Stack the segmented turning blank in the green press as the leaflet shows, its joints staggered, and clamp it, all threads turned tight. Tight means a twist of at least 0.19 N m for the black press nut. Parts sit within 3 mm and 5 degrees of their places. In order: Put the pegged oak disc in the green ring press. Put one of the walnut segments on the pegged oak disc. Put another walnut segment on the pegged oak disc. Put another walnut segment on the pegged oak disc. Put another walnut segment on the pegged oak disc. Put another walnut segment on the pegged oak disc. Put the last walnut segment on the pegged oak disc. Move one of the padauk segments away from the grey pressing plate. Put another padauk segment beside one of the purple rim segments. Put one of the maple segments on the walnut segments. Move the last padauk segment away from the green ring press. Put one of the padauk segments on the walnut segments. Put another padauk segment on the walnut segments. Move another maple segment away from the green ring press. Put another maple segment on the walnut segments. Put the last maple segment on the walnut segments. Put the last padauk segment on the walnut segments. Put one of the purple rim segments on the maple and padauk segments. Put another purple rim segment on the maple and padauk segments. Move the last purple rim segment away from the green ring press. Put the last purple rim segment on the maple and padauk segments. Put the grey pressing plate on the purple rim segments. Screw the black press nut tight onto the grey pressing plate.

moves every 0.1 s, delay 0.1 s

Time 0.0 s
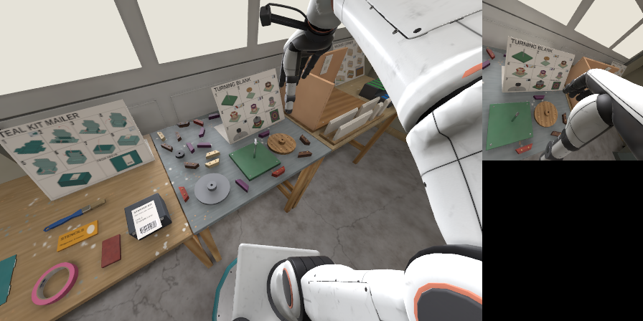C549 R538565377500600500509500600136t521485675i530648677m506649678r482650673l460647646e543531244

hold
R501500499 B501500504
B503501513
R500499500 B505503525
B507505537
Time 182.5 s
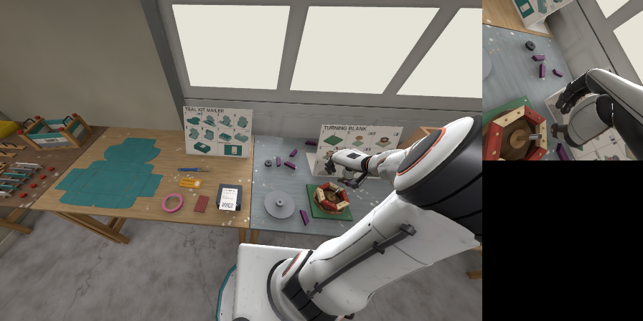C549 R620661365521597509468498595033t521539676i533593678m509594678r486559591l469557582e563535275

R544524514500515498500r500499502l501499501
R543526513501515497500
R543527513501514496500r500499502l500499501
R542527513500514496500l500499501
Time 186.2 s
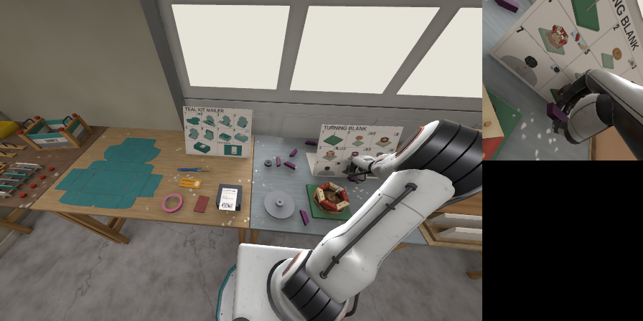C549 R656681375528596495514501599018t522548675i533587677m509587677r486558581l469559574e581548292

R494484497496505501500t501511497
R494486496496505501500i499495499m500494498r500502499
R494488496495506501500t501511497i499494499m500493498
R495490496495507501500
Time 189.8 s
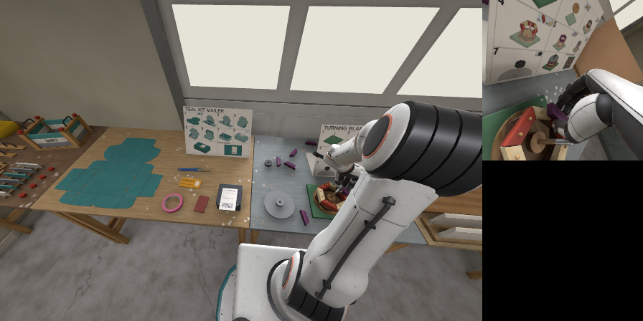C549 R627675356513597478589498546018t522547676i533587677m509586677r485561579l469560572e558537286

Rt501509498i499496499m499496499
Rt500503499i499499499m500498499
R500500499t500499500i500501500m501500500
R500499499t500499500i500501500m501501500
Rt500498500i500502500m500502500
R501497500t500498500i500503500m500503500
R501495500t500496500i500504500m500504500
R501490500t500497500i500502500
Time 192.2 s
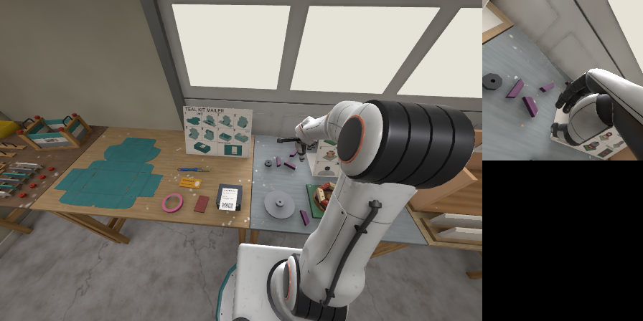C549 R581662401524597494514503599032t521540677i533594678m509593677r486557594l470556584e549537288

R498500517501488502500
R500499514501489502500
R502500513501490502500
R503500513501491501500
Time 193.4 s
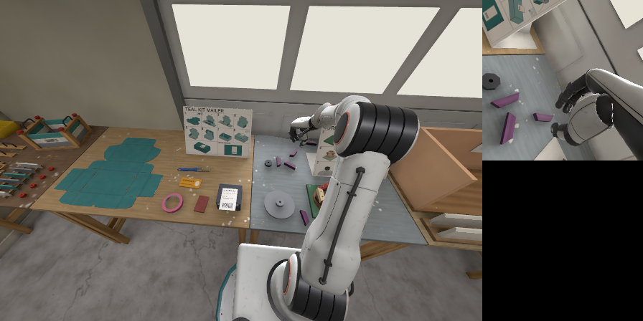C549 R586666429521598506452505588032t521540677i533594678m509593677r486557594l470556584e562552311

R506544517501488502500
R503542508501494501500
R502533502501498500500
R501518500
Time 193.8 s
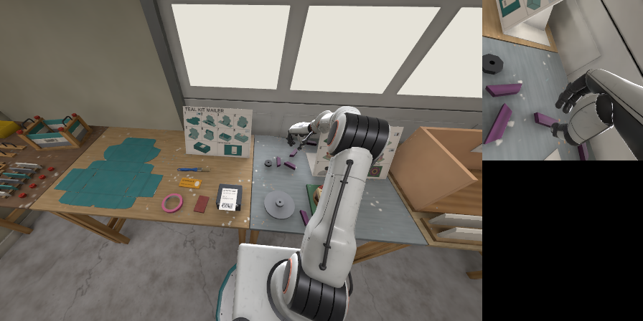C550 R587683434519598508442505581032t521540677i533594678m509593677r486557594l470556584e567564321

hold
R500500499501500500500
hold
hold
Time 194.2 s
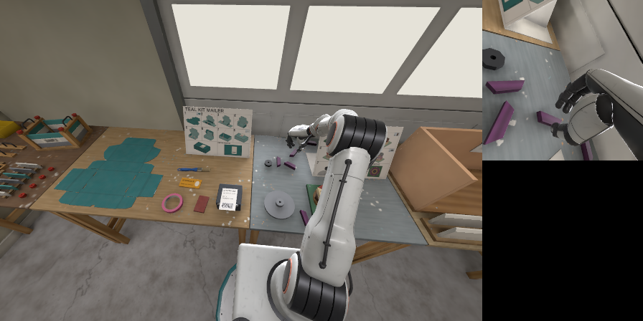C549 R587684434519598509442504581032t521540677i533594678m509593677r486557594l470556584e568565321

R501508499t500499500m499501501
R501517499501501501500t500497500i500502500m499503501
R501521499
R501517500
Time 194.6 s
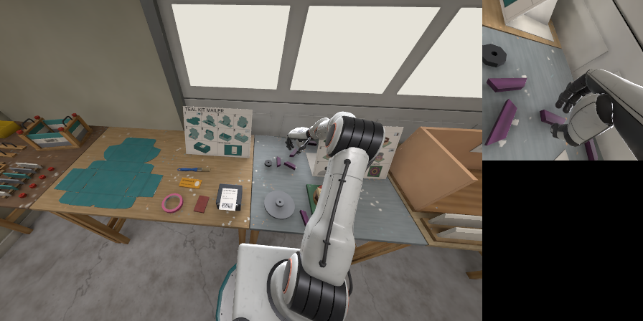C549 R588691434518598509443503582037t521537677i533595678m509596678r486557594l470556584e569568323

R500514499
R499509499
R499504499
R500502499
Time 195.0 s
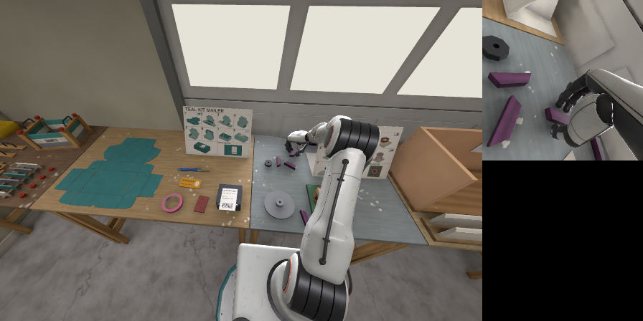C549 R587695435518598510443502582037t521537677i533595678m509596678r486557594l470556584e569570325

Ri501501500
hold
Rt500504500i501498500m500496500
R500501498t500510500i500492501m500491500
Rt500512500i500489501m500488500
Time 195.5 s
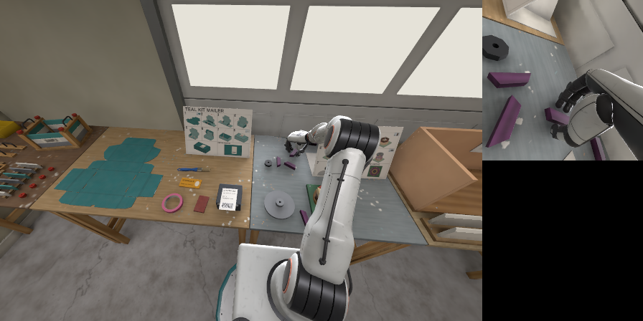C549 R588695435518598510443502582033t521539677i534594678m508594678r486557594l470556584e569570325

R500501498t500505499i499497499m500497499
Rt501508498i499496498m500496498r500500497l500500497
Rt501513496i499495498m500495497r500500496l501500496
R500498497t501513496i499494498m500494497r500500496l501501496
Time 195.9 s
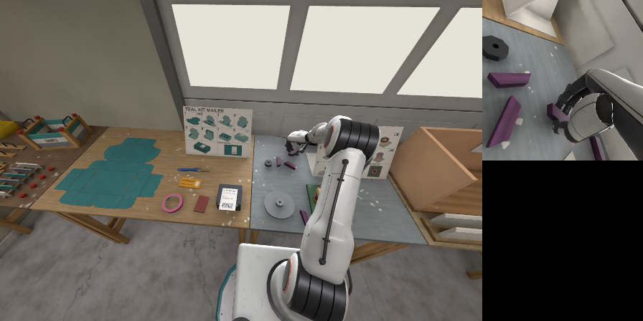C549 R587695435518598510443502582018t522548676i533588678m509587678r486557592l470556583e569570325

R502488489500499499500t501513496i499493498m500493497r500500496l501501496
R504476479500497499500t500510497m500494498r500500496
R506471465500495500500t500508498i500495499r500501496l500501497
R507475454500494501500t500510497i500494499r500501496l500501497
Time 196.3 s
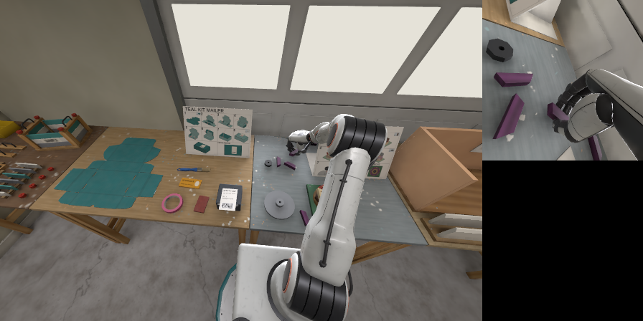C550 R589688428519598511440502580017t521548676i533588678m509587677r486557586l470557578e569561318

R509480448500494501500t501512497m499493498r500501496l500501497
R509483446499493501500t501513496i499494498m499493497r500501496l500501497
R509486446499493501500l500501497
R509487446499493501500m500493497r499502498l500501498
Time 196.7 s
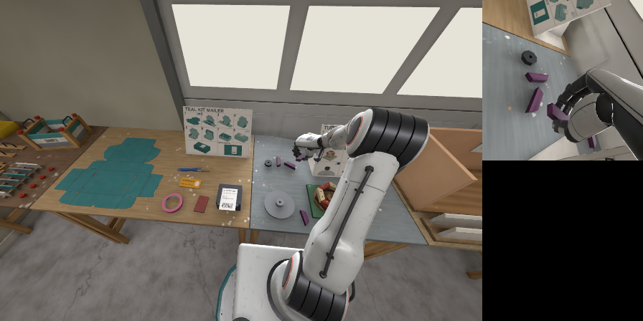C549 R592680407517597514433501574017t521548676i534587678m508586678r486559581l469558574e570549304

R509486446498493501500
R509485445498493501500
R509486446498493501500r500502499
R509487444498493501500
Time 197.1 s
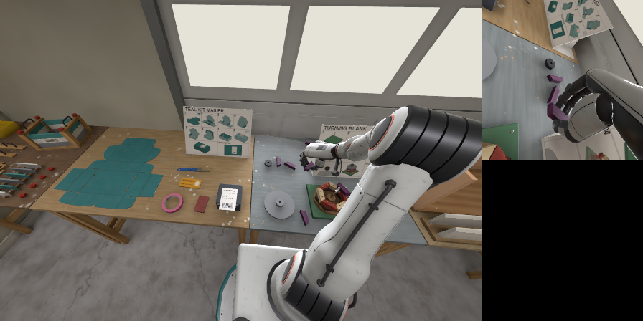C549 R596674384515597517425500566017t521548676i534587678m509586677r486560580l469559572e569541290

R509488446498493501500
R509490448498493501500
R507494457498495501500
R505499468498496501500
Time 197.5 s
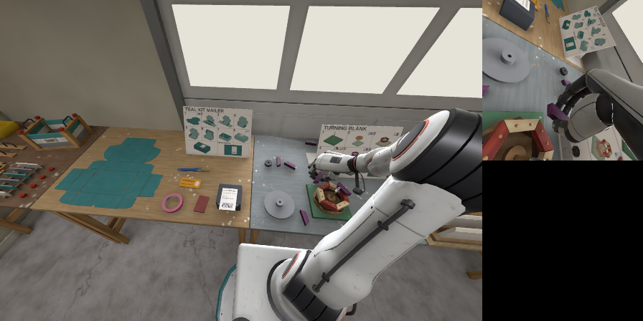C549 R600669362513597519419499559017t521548676i534587678m509586677r486561580l469559572e567537279

R503501484
R501501495
hold
Rt500508498i500496499m500495498
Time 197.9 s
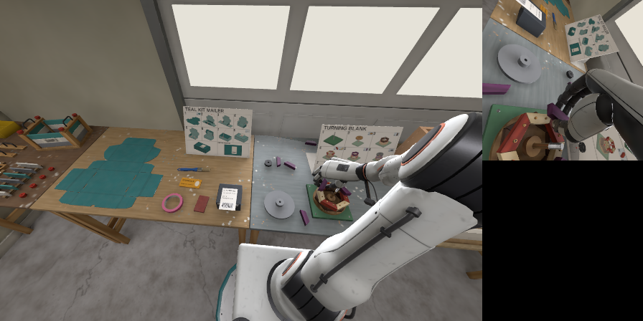C549 R601670356511598518417499556017t521548676i534587678m509586677r486561580l469559572e567537278

R500500499499500500500
R502505499498499499500
R505509498498498498500i499497499
R504508498
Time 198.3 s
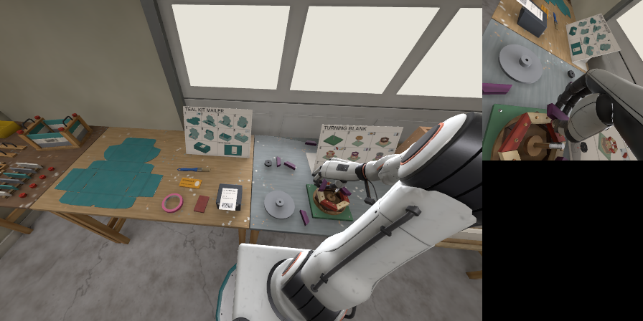C549 R602671356512598516417501556017t521548676i534587678m509586678r486561580l469559572e569537280

R501504499
R499502500
R499503499
R500505499
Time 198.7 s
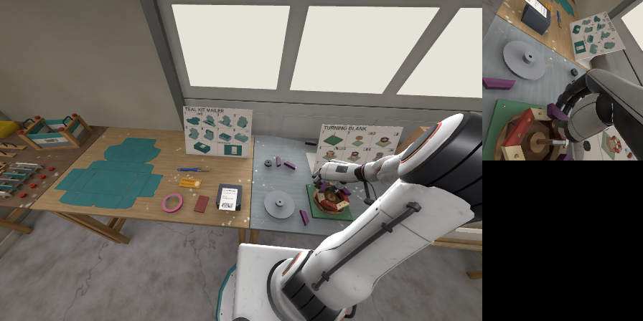C549 R603674356513598516416502555017t521548676i534587678m509586677r486561580l469559572e570538281

R500506499
R500504499
hold
Rt500511497i500496499
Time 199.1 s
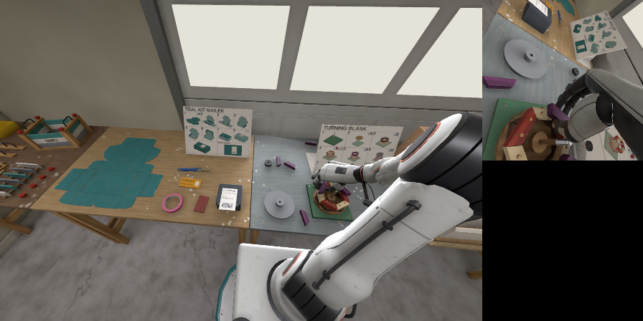C549 R603675356513598516416502555017t521548676i534587678m509586677r486561580l469559572e570538281

Rt500512497m499494498
Rt500510497m499495498
Rt500503499i499499499m500498499
R500500500t500499500i500501500m501500500
R499499500t500498500i500501500m501501500
Rt500498500i500502500m500502500
R499497500t500498500i500503500m500503500
R499494500t500495500i500505500m500505500r500499502l500499502
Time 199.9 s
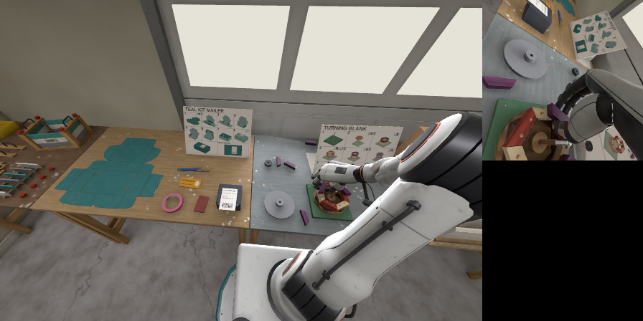C549 R603675356513598516416502555022t521545676i534589677m509588678r486561580l469559572e570538281

R498490500t500495500i500503500r500500505
R497485501r500499506l501497507
R494480507499500501500m500501500r500499504l501499504
R489479516497500502500r500496506l502497505
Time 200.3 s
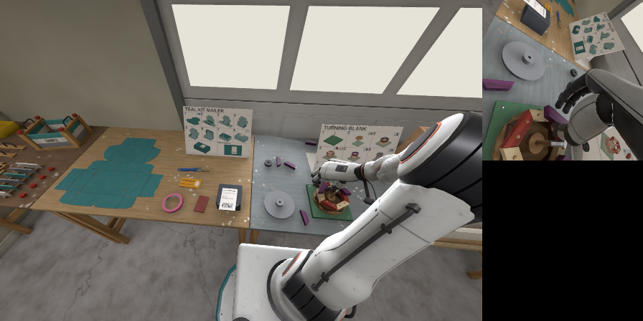C549 R602670356513598516416502555031t521540676i534593678m509593678r486560585l469557577e567537279

R481487529494500503500r500498506l501498504
R474497538492500505500r500498505l501498504
R472506541492500505500r500500503l500500502
R473510541493501505500r500500502l500501502
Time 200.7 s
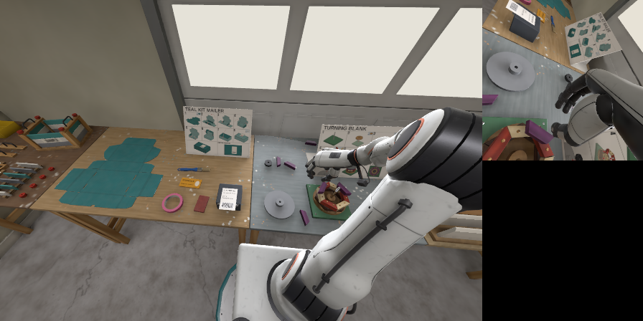C549 R593666369507600506416503555031t521540676i534593678m509593678r486557592l470554582e567540288

R473512541494501505500r500500502
R472513542494500505500
R472513542494500505500l500500501
R473513541494501505500
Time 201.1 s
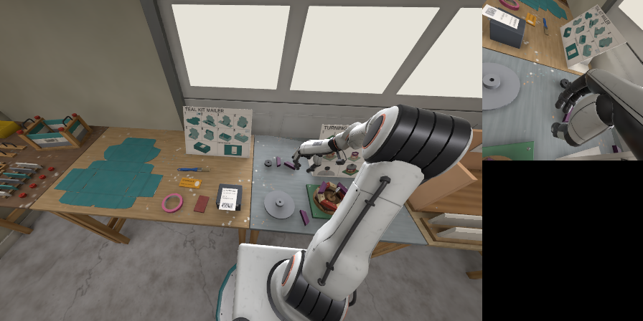C549 R581672387501600494416504555031t521540676i534593678m509593678r486557594l470555584e569549304

R472513541494501505500
R473513541494501505500
R473514541494501505500
R475516538494500505500
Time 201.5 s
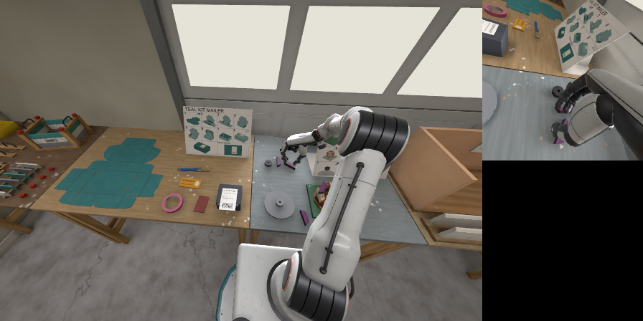C549 R569678404493598482417505555031t521540676i534593678m509593678r486557594l469555585e569564321

R479516530496500504500
R486513520498501502500
R494507509
R499502502
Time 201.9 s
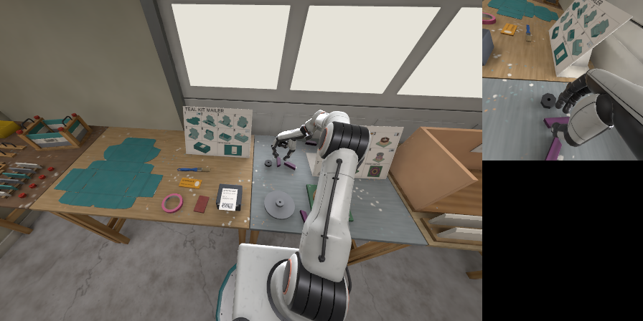C550 R560684415489596474417506555031t521540676i534593678m509593678r486557594l469555585e568576329

hold
hold
hold
hold
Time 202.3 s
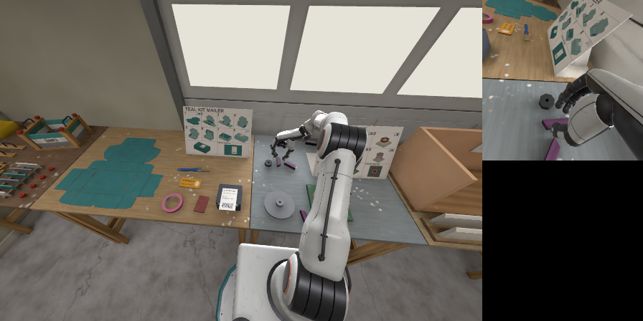C549 R560684416489596476417505556031t521540676i534593678m509593678r486557594l469555585e568576329

hold
R501499499
hold
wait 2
R500504505501500501500t500493500i500507500m500506500
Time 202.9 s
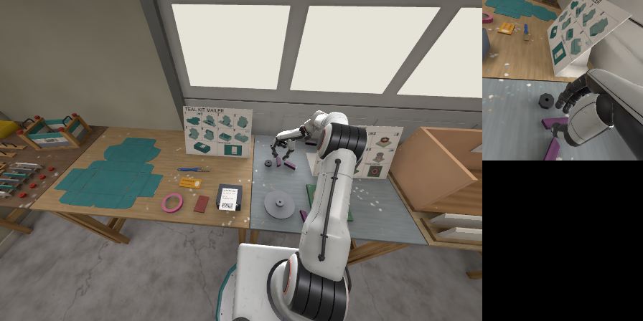C549 R560684416489596476417504556031t521540676i534593678m509593678r486557594l469555585e568576329

R501509510m500507500
R501511507
R500509502t501498500
R500511499
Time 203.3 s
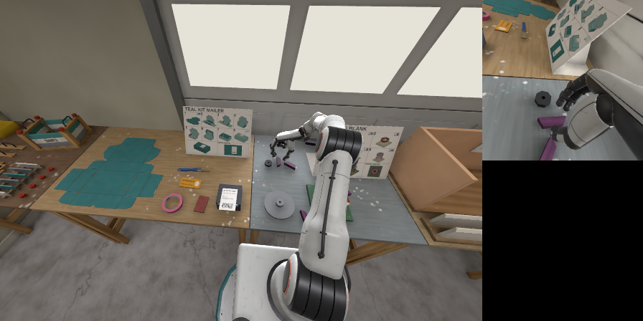C550 R561689419488596476417503556045t521533676i534600678m509600678r486557594l469555585e569581332

R500515499
R500515499
R500509500
R500504499
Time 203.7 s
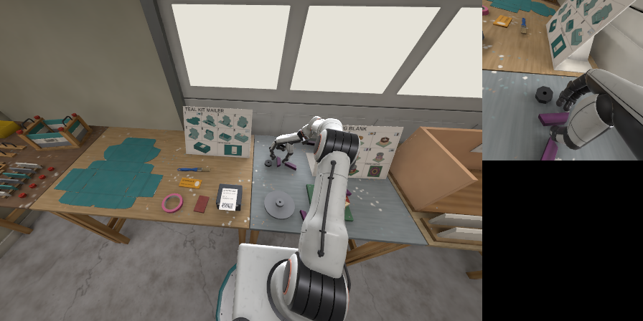C550 R561694419488596476417503556045t522533676i534600678m509600678r486557594l469555585e569584333

hold
hold
hold
Rt500505500i500496500m499495500
R500499499t500511500i500490500m499490500
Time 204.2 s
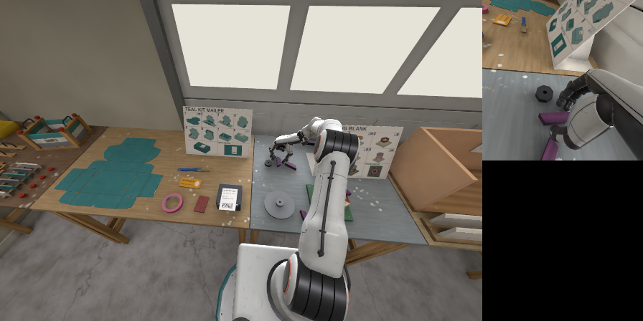C549 R561695419488596477417503556045t522533676i534600678m509600677r486557594l469555585e569584333

Rt500511500i500490500m500489500
Rt500510500i500489500m500489500
Rt500501500i499500500m500499500
Rt500505498i499499499m500498499r500500497l501501497
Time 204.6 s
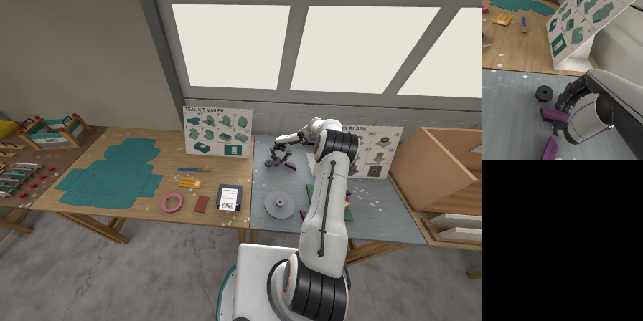C549 R561695419488596476417503556020t522545677i534587678m509587678r486557594l469555585e569584333

Rt501511497i499497499m500497498r500500496l501501496
Rt501514497i500493499m500493498r500500496
R501494498t500511497i500493499r500500496l501501496
R503486496500502500500i499493498m499493498r500500496
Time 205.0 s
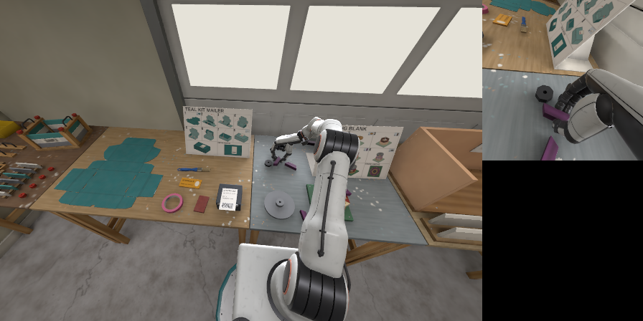C550 R561695419488596476417503556017t522549676i534587678m509587677r486557590l470556581e569584333

R509478490501505500500t500511497i499493498m499492498r500500496l501501497
R517474483501509501500t501512497r500501496l500501497
R524473476500512501500m500493497r500501496l500501497
R530474471499515501500
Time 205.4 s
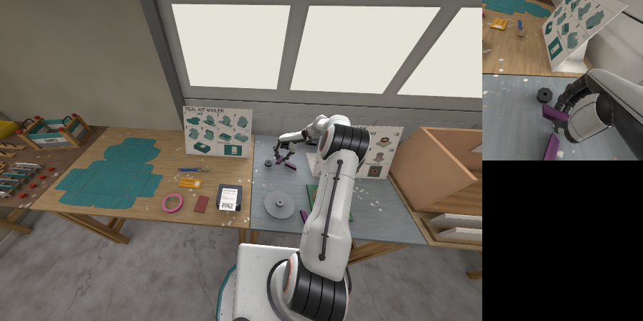C550 R566685414485597479423502564017t522548676i533586678m509586678r486558585l470558576e572571324

R532475468500517501500m500494497r499501497l500501497
R533477466500517500500
R533479466499516500500r499502498
R534479466499517500500
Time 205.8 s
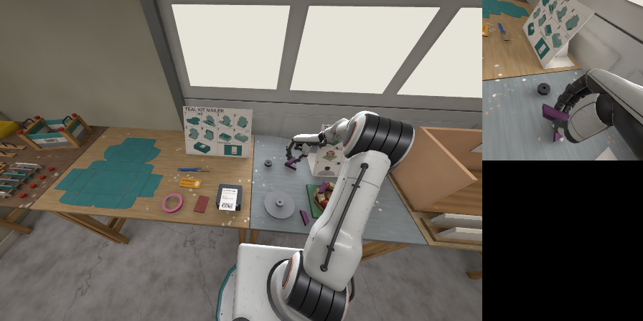C549 R580675401480597484441501581017t522548676i534586678m509586677r486559581l469559573e574556309

R534479466500517500500
R533479466500517500500r500502498l500501499
R533479467499517500500
R533478466499517500500
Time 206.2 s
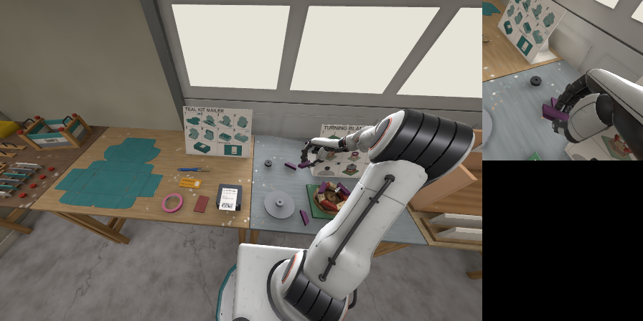C549 R594666387476597491465500594017t522548676i534586678m509586677r486561580l469560572e574545294

R533480466499517500500
R533482466499517500500
R533490466499517500500
R533502466500517500500
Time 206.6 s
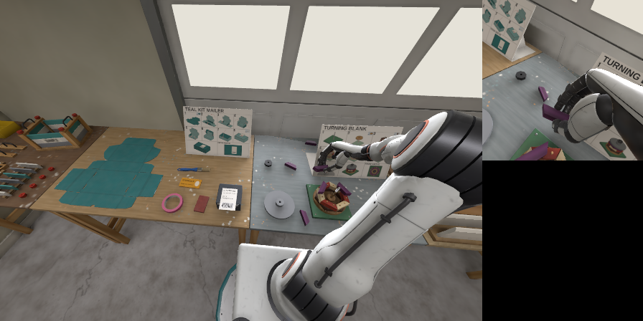C549 R609658373473596498492500600017t522548676i534586678m509586677r486561579l469560572e571539281

R526513474500513499500
R514520486499507499500
R505519495
R501510499499500499500
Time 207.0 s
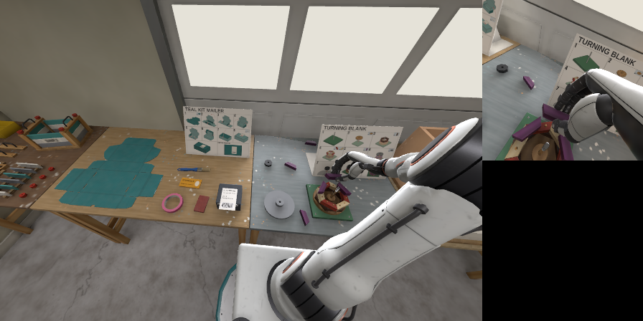C549 R618664364473596503509499600017t522548676i534586678m509586677r486561579l469560572e574539280

hold
hold
hold
hold
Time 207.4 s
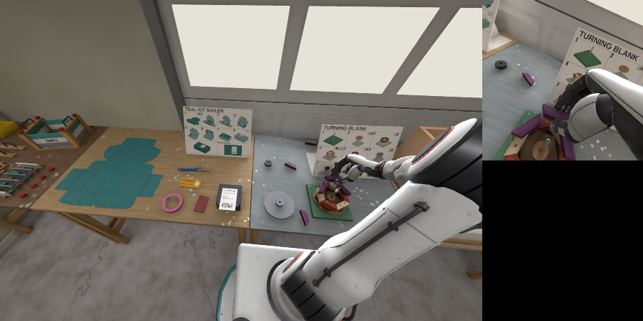C549 R618666364474596502508500600017t522548676i534586678m509586677r486561579l469560572e574539280

R499499500
hold
R499499500
R499499500
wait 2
R501506498
R502513497501500499500
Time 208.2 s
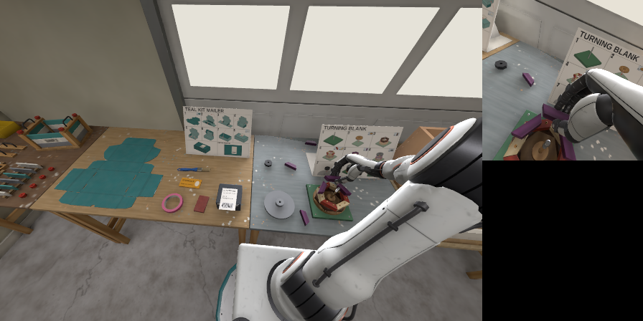C549 R618667364474597502508500600017t522548676i534586678m509586677r486561579l469560572e574540280

R502514496
R500511496
R499507497
R499505497
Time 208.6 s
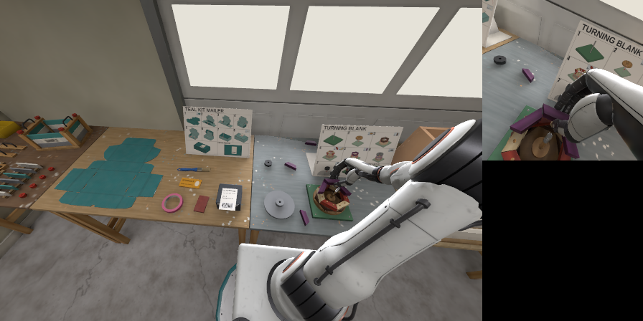C549 R619672362474597503508499600017t522548676i534586678m509586677r486561579l469560572e577541281

R499504498
R499504499
R499505500
R500506499
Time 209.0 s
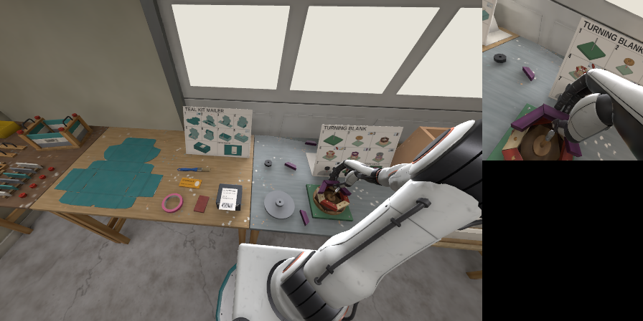C549 R619674362475597503508499600017t522548676i534586678m509586677r486561579l469560572e578542282

hold
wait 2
Rt501510497i499495498m500496498
R499499500t500503499i500498499m500498499
Rt500499500i500501500m500501500
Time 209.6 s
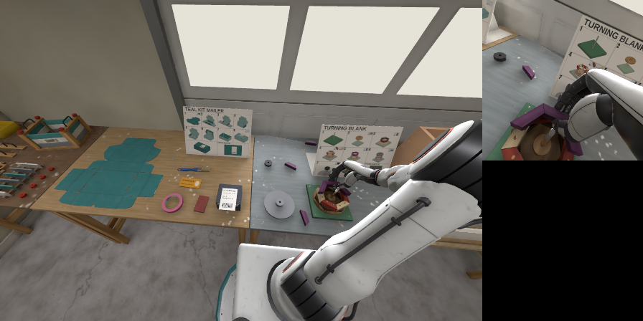C549 R619675362475597503508499600017t522548676i534586677m509586677r486561579l469560572e578542282

Rt500499500i500501500m500501500
R500497501t500498500i500502500m500502500
R500494501t500498500i500503500m500502500
R499489501t500495500i500505500m500505500r500499502l500499502
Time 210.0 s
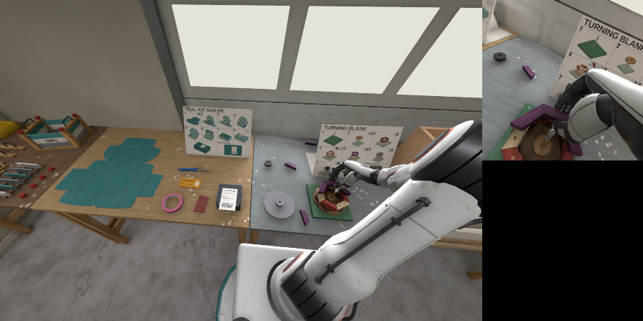C549 R619674362475597503508499600022t522545676i534588677m509588678r486561579l469560572e578542282

R499484500l501496504
R499475499500501500500t500496500m500503500r500497508l500498506
R498465498500503500500r500498505l501497505
R495457495499511499500r500496506l501499507
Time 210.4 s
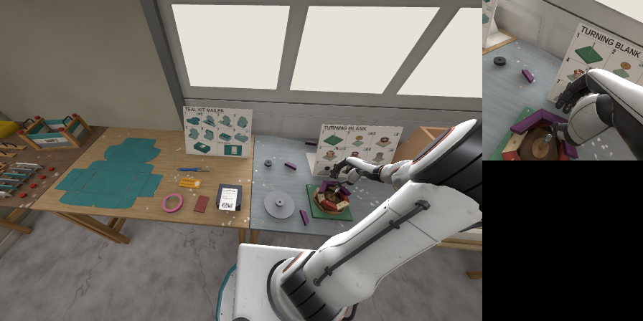C549 R619666363475597504510499600031t522540676i534593677m509593678r486558585l469557577e572538278

R491458492499519498500r500497505l501499506
R488471490499526498500l500501504
R487488489498529498500r500500503l501500502
R489497490497526498500r500501502
